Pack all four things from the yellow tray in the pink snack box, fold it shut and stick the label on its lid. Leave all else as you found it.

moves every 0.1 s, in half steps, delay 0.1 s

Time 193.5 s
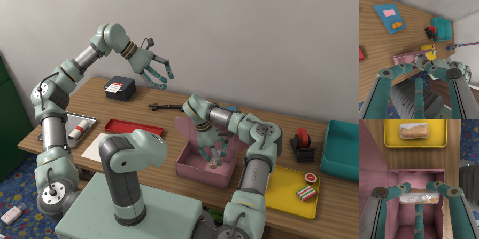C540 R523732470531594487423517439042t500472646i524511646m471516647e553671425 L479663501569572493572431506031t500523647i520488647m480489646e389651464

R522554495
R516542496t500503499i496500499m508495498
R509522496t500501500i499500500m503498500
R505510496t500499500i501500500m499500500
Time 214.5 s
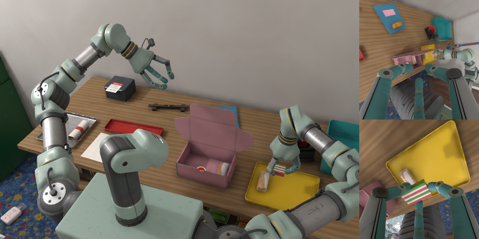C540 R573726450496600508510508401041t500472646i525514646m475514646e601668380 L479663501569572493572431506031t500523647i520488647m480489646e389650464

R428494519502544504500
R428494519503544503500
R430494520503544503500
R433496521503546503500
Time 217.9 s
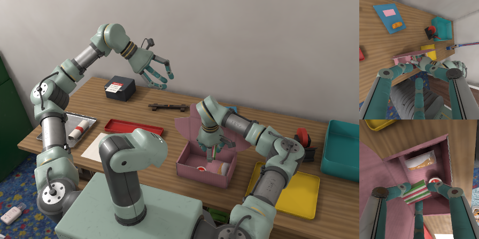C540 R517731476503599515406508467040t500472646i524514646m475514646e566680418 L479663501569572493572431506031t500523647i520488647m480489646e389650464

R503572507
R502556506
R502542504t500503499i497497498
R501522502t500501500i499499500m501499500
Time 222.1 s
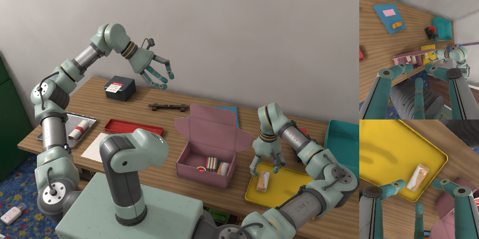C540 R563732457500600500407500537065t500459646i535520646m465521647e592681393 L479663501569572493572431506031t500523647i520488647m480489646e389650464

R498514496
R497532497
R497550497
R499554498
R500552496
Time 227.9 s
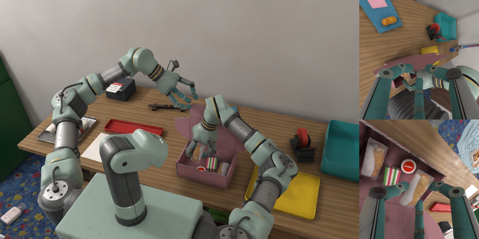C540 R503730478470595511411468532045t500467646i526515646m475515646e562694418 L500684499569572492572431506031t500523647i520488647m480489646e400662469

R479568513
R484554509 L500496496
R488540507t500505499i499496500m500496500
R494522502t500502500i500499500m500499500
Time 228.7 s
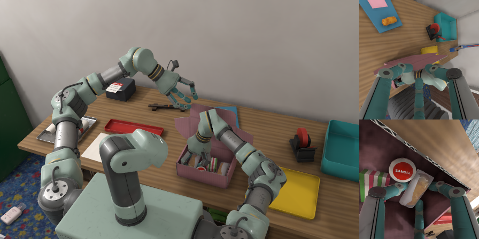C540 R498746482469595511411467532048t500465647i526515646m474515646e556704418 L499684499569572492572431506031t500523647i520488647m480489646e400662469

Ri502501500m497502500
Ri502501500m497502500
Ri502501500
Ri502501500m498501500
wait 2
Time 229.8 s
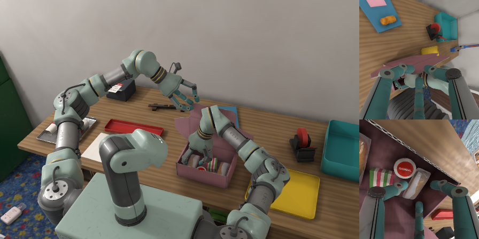C540 R500740480469594511411467531055t500464647i531517646m469518646e559700418 L502687498569572492572431506023t500520645i517490645m483490645e402664470

R520444481517468495500e527474493 Lt500491501i492504501m507504501
R520458481520462496500 L501500497502500499500t500500501i499500500m501500500
R524464479521460493500 Lt500496498i493504497m507504497
R529470477522460495500 Lt500495500i496503500m504502500
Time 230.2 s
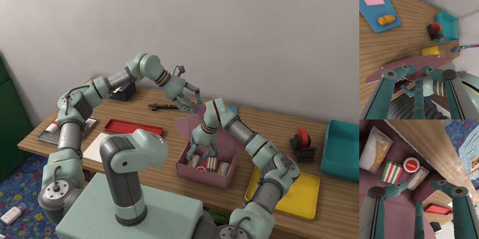C540 R504730477470594515406468513055t500464647i531517646m469518646e564695416 L505690498569572492572431506015t500515647i513492647m486492646e404665470

R534476473521460493500 Lt500496500i498501501m502501501
R538482471521460493500 Lt500497501i499501502
R539484469521460493500 Lt500500499i499500499
R539486469520460496500 Lt500496498i495503497m505503497
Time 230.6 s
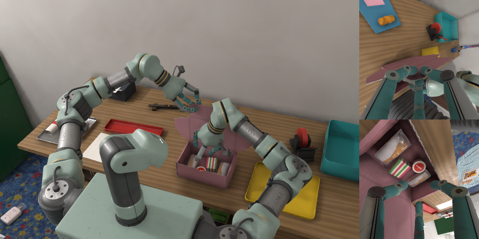C540 R509725473469593519405472485055t500464647i531517646m469518646e572692412 L505690498569572492572431506009t500512646i511494647m489493646e404665470

R541486468520460496500 Lt500494496i491505494m509505495
R542486470520460496500 Lt500493497m509505495
R542486470521460493500 Lt500494497i494504497m509505495
R540486472521460493500
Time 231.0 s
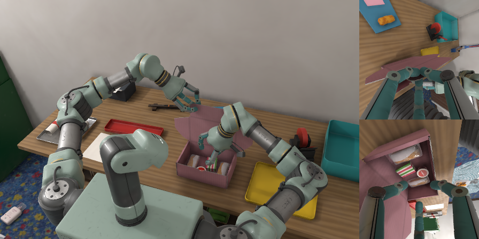C540 R517723468467591523411478459055t500464647i531517646m469518646e581691405 L505690498569572492572431506003t500510645i505497643m490494645e404665470

R539486473521460493500
R540484477522462495500
R542484481522462495500
R543484484522460495500
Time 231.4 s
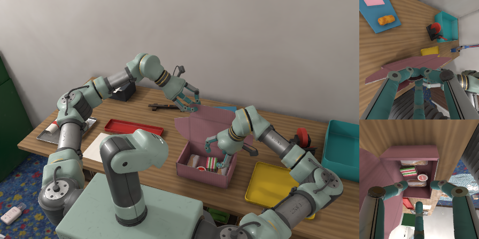C540 R524721464464589527423488437055t500464647i531517646m469518646e588690397 L505690498569572492572431506002t500509645i505497643m491494645e404665470

R542484487521460493500t500505500i497499500m503498500 L498496496502500499500
R539482490521460493500t500512500i490495500m510494500 L495498487512500497500
R539480495519460494500t500503499i496498499m504498499 L490500476525500492500
R539480499521460493500t500502500i499499500m501499500 L485504465535500485500
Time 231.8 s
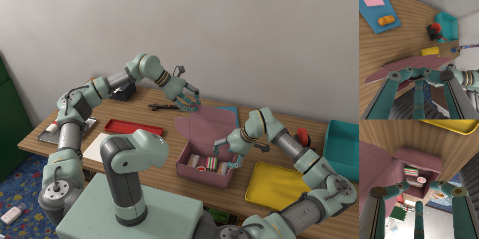C540 R531719462460587529441500419047t500469647i528516646m472516646e593689390 L505690498570572493572431505002t500509645i505497644m491494645e403665470

R539480501521460493500t500504500i497498500m504498500 L485506463541500483500
R538482504521460493500t500504501i497498501m503498501 L485510463541500483500
R540480507522462495500t500504500m504498500 L485514465542500482500
R539480510522462495500t500502499i499499499 L486520467542502482500
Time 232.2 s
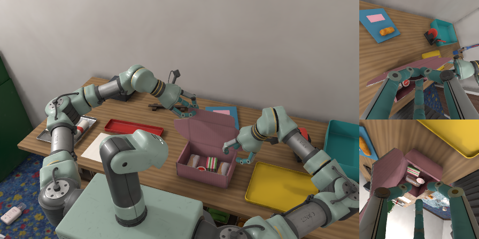C540 R538715462457585530462513408037t500475647i524514646m477514647e596686386 L502690492576565509565425488002t500510645i505498643m490495645e392669468

R538478513522460495500t500506498i494497498m506496498 L488524470542502482500
R539478516521460493500t500501500i498499500m501499500 L489528474542500482500
R539478521521460493500t500499501 L493532477542500482500
R540478523521460493500 L492534480543500484500
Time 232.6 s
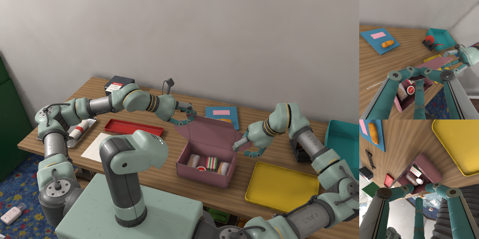C540 R544712464452583530483525405029t500478646i520512645m480511646e598684384 L500692488582553522557424470001t500510645i505499643m491496644e383676465

R540476523521460493500 L493534483543500484500
R540476523521460493500 L494534485542500482500
R539476521521460493500 L497536488541500483500e490602472
R534478520521464493500 L499534492539500484500t500494497e499628461
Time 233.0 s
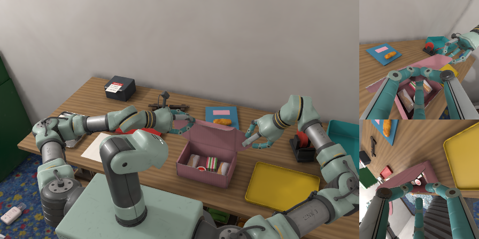C540 R552708468448581528510538408031t500476647i521512646m479512646e597680386 L499698485587534535548429448001t500510645i506499643m492496644e378688461

R531480517517468495500 L500530496535500485500e515654448
R528484516517468495500 L501530497535500485500e527672430
R527486517517466495500 L501534502537498485500m506504497e535668416
R518494518518468497500 L500538506539498484500e535646412
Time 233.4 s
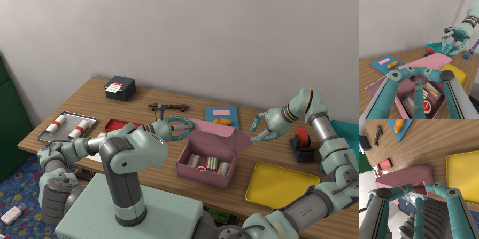C540 R558705472445580525530547417031t500476647i521512646m479512646e596676389 L499702484590517540541438433001t500510645i506499643m492495644e379712453

R502512521514478496500 L501540508541498483500e531618418
R490522517507488497500 L502536510541498483500m507505496e527590430
R489518511 L503534512537498485500m507504496e523566445
R493506503 L502526510528498488500t500495498i494500497m506504496e520542464
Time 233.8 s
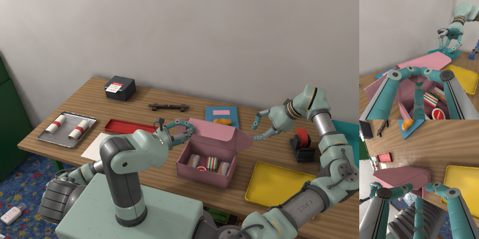C540 R560706475443579524543553427031t500476647i521512646m479512646e593676393 L499707484591497542536452420002t500510645i507500644m492495645e383734439

Lt500502500i501496500m500500499e513522479
Lt500511501i510490502m491495501
L499504503t500515501i515488503m486493502
Li514488503m487493502
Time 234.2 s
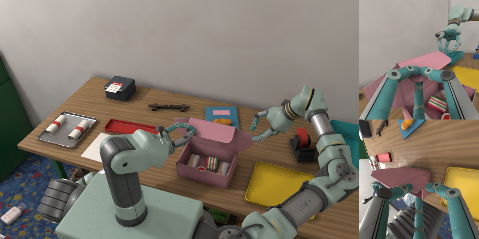C540 R559708476443579523544553427031t500476647i521512646m479512646e593676393 L500710486590487541534461414007t500513645i510498644m490494645e385739434

Li510489502
Li506491501
Li503493500m499500500
Li500495500
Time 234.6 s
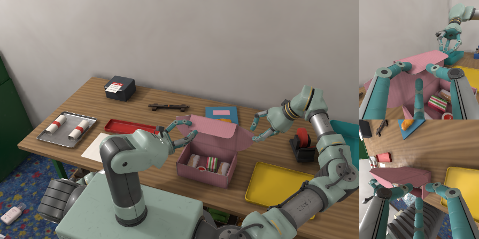C540 R559708476443579524544553427031t500476647i521512646m479512646e593676393 L500710486590487542534461415037t500525646i526487647m478487647e386739434

Li498497500
Li497498500
Li496498500
Li495499499
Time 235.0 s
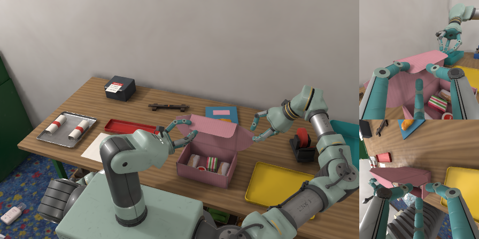C540 R559708476443579524544553427031t500476647i521512646m479512646e593676393 L500710486590487542534461415039t500525646i526485647m477487647e386739434

Li495499499
Li495500499
hold
Li495500499
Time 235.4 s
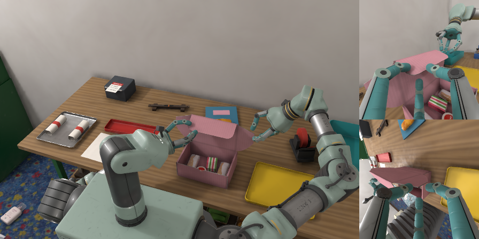C540 R559708476443579524544553427031t500476647i521512646m479512646e593676393 L500710486590487542534461415037t500525646i524485647m477487647e386739434

R495498498 Li495501499
Li496501500
Li496501500
R499496498
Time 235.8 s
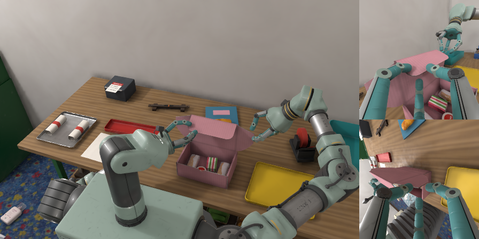C540 R559708476443579524544553427031t500476647i521512646m479512646e593676393 L500710486590487542534461415036t500525646i522486647m477487647e386739434

hold
L499498498
L484500492
L462502486t500499500i497501499m502501500e468498481
L445502482494500502500t500498499i495503498m504502498e452496474
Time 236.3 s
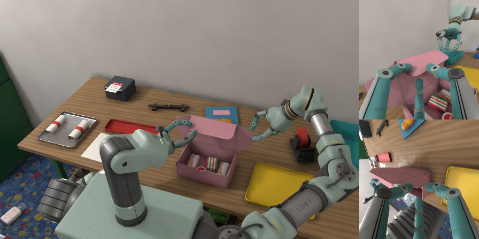C540 R559707476443579524544553427031t500476647i521512646m479512646e593676393 L500710486590487542534461415035t500525646i521487647m477487647e385739433

L438496487487500505500t500494498i492505497m508504497e450490479
L446490494476500510500t500492498i490506496m510506496e458478498
L457484501467498514500t500494498m508504497e466466516
R499498498 L466482506462498518500t500504502i507496503m495497503e472454531
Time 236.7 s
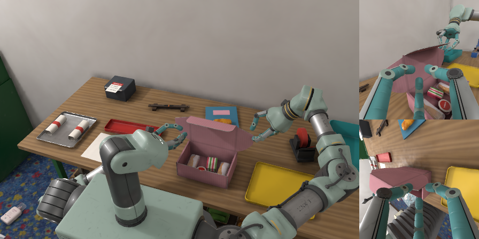C540 R559707476443579524544553427031t500476647i521512646m479512646e593676393 L489711484590493543535456418020t500520645i514492644m484491644e377738429

L468480507460498519500
L467480509460500519500i509495503
L467480509459498517500
L470480510460498519500
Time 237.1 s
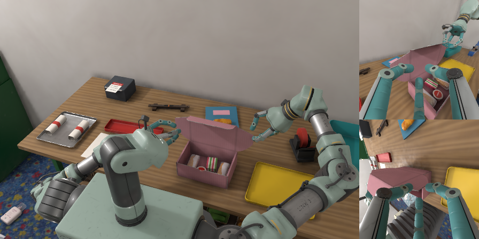C540 R559708476443579524544553427031t500476647i521512646m479512646e593676393 L484709485589513543542442430030t500523646i519489647m481489647e372729435

L472482512460498519500e484424550
L476482514458500519500e488422550
L479484517458498518500e496428547
L482484520458498518500
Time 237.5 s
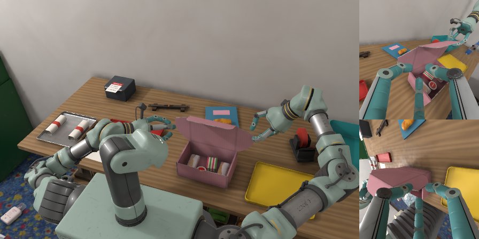C540 R559708476443579524544553427031t500476647i521512646m479512646e593676393 L478706488586533538550432446032t500524647i521488647m480488647e368716443

L485486521460498519500
L490486524460500519500
L495488524460500519500
L498490527459500517500
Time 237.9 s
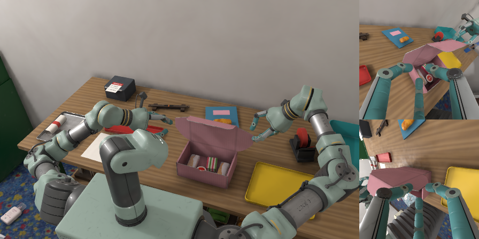C540 R559708476443579524544553427031t500476647i521512646m479512646e593676393 L476705492581551528558427465032t500524647i521488647m480488647e370706451

L499492529460498519500
L502492532460498519500
L507494532458498519500
L509494533458498518500
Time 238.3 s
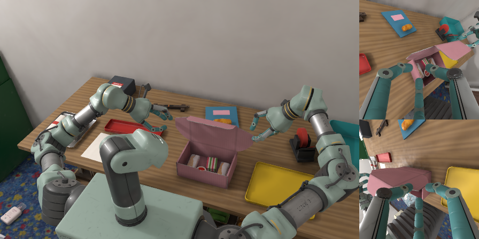C540 R559708476443579524544553427031t500476647i521512646m479512646e593676393 L475704496576564516566427481032t500524647i521488647m480488647e376698458

L510496535460498519500
L510494535460498519500
L511496537460498519500
L511498532460498519500
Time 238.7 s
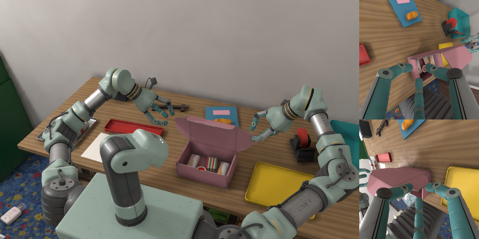C540 R559708476443579524544553427031t500476647i521512646m479512646e593676393 L477704503566575497575434502032t500524647i521488647m480488647e387689465

L512502530462498518500
L517510519471498514500
L524520510482498508500
L520520500
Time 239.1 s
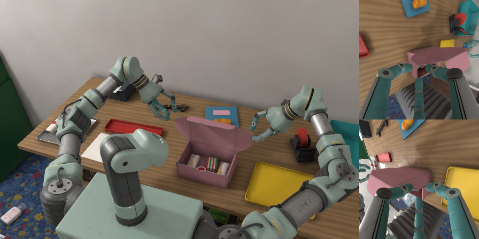C540 R559708476443579524544553427031t500476647i521512646m479512646e593676393 L479705508558579479581445517032t500524647i521488647m480488647e400680469

hold
L501502497
hold
hold
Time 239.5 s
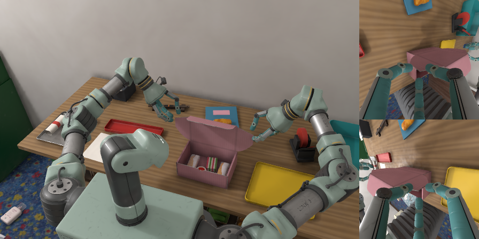C540 R559708476443579524544553427031t500476647i521512646m479512646e593676393 L482708508557579476582446520032t500524647i521488647m480488647e404681470

R488514503t500501500m501500500 L510514494t500499500i499500500m502501500
R478530509t500505498i495497498m505497498 L521530489t500496499i495503498m506503498
R469542513502498499500t500504500i497498500m503499500 L531544485t500497500i497502500m503502500
R472540512t500503499i497498499m503498499 L530540488t500497499i496502499m504502498
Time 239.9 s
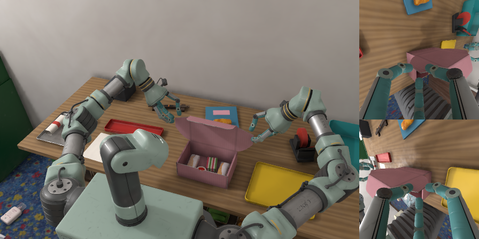C540 R557710477443579524544553427029t500478647i520512646m480511646e592678393 L483710507557579477582446520029t500523646i520489646m481489647e405682470

R481526506t500506498i493496497m507496497 L520526490t500494498i492504497m508505497
Rt500501500i499499500m501499500 Lt500499500i499501500m502501500
R497498497t500504498i495497498m504497498 Lt500496499i496503498m505503498
Rt500498501i502501502m498501502 Lt500501501i501499501m498499501
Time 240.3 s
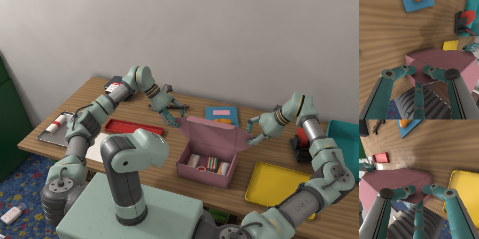C540 R554716479443579524544554428018t500483645i515508644m486508644e591681395 L487716506557579476582446520017t500518645i514492645m487492645e406686470

Rt500502499i497499499m503499499 Lt500497499i496502499m504502499
Rt500504502i498499502m502499502 L499498498t500498501i500500502m500500502
Rt500502502i499499502m501499502 Li499500502m501501502
Rt500502502i499499502m501499502 Lt500498502i499501502m501501502
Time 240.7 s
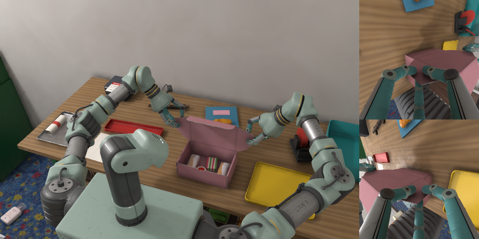C540 R554715479443579524544554428014t500485645i513508645m487508645e591681395 L487716506557579477582446520013t500516645i512493645m489494645e406686470

Rt500504500i496498500m503498500 Lt500497501i497502501m503502501
Rt500503499i497498499m503499499 Lt500495500i496502500
Rt500507497i492495496m508495496 Lt500496499i495503498m505503498
Rt500502499i498499499m502499499 L498498496500498500500t500492496i490506494m510506494
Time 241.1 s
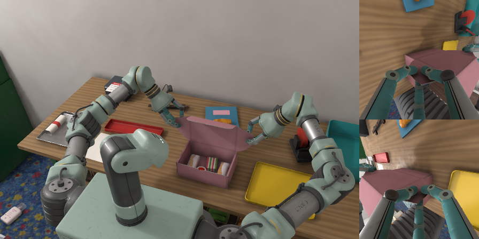C540 R554715479443579524544554428008t500489647i511506646m489506646e591681395 L488716506557579477582446520008t500513647i511494647m490495647e406686470

R496498491497510503500t500505498i494497497m506497497 L496498491496490502500t500499500i499501500m500500499
R492498482495522504500t500508496i491495495m510494494 L493496483494478502500
R488498477492534506500t500509496i489494494m512493493 L490496476491468504500i501498501m501500499
R486496476490538506500t500508496i490495494 L491496473488462503500t500497498i496501498m506504497e471536488
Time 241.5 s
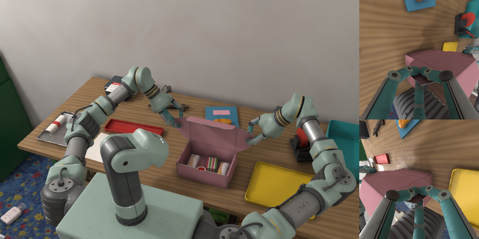C540 R553716478443578525540553425001t500492645i507503645m491505645e592682393 L487716505558579478581447525005t500510646i509496646m490495647e405687469

R484496478487540510500 L493498473486458502500t500496498i494502497m508505497
R484496478488542512500 L496498474483458501500t500498499i497501498m505503498
R481498480489542511500t500506497i491496495m509494495 L499498472484458498500i496500498
R481498480490542513500i491497495 L502498473484458498500
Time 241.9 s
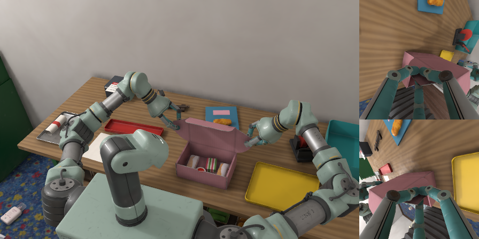C540 R551716474447578533518549415000t500493645i507503645m492506645e596686387 L486716501561578487573451548003t500509646i509497646m493495646e398693467

R477498481493542514500m508493495 L505500470485458495500m503504498
R475498482493542514500t500505497m507493495 L505500470484460494500i495500498m504504498
R471500482494540516500i492497496 L507502469486460493500t500498499m504505497
R471502482494540518500i493497496 L509502468485460491500
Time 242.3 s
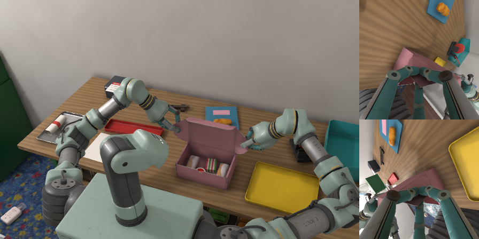C540 R548716471451576543491545411000t500493645i507503644m492506645e598689381 L486716497565576496557455569003t500509646i509497645m492495646e394699464

R470504484497540519500 L510504468485460489500i496500499m505504497
R470506486497540519500t500506497i491497495m509493494 L510506468484460487500
R469508487498540520500t500507497m511494494e495538487 L513508469484462487500i495501498m507504496
R469510487498540522500i490496495m512493493e491544489 L513510469483462485500
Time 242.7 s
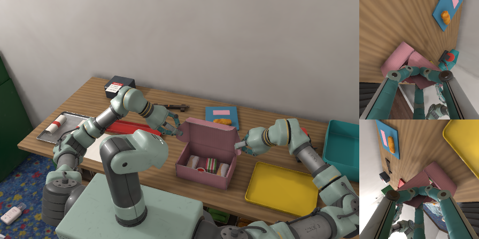C540 R544716469455572553465540415001t500493645i507502644m491506646e599694377 L487716492569572506535460584003t500509646i508497645m491494647e391706461

R467512488499538524500t500507496 L515514468482464484500m507504496
R469518487501536523500 L514518466482464484500i496500498
R466528480506534519500t500506497i491497496m512492493 L511530463490468482500
R467540473514530512500i492498496m511492493 L505540459501472482500t500496498i495501498m510506495e493578447
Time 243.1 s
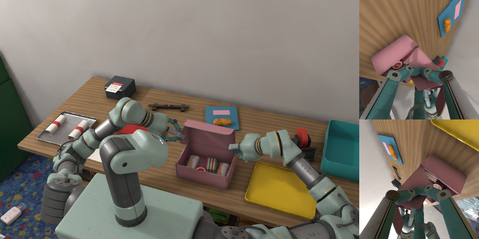C540 R539718467459566563441534426002t500492645i507502644m489507647e598701373 L489718487573567516511467594004t500510646i507498645m489493648e390715456

R474548470520516500500m512492493 L498550460514484488500i495501498m512507494
R484548472520502490500 L494548466521496493500t500496498
R490534482512496488500t500506497i493498496m512492493 L496536480519504499500t500501499i499498499m507504495
R494520492506496493500 L498520490t500510501i509493501m497498498
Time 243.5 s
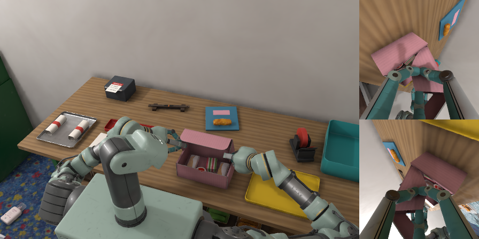C540 R535725463467559574431539438003t500492645i506502644m488508647e597710367 L489725482575559529495461592004t500509645i507498645m488493648e387726447

Rm511492493 Lt500515502i515490502m491494499
Rt500505498i494498497 Lt500516502i515489502m490493499
R497500499 Lt500511501i512491502m491495500
Ri493498497m512492493 Lt500504500i508494501m496498500
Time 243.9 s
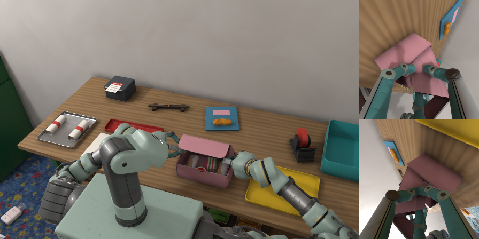C540 R535727462468557575433542439003t500492645i506502644m489507647e597712365 L489727481576558530497457590027t500523647i518490646m482489647e386728445

Rt500506497 Lt500499500i502499500
Rm511493493 Lt500499500i499501500
Rt500505498i494499497m511493494 Lt500499500
Rm510493494
Li499501500
Rt500504498i495499498m510494494
Ri495500498m509494495
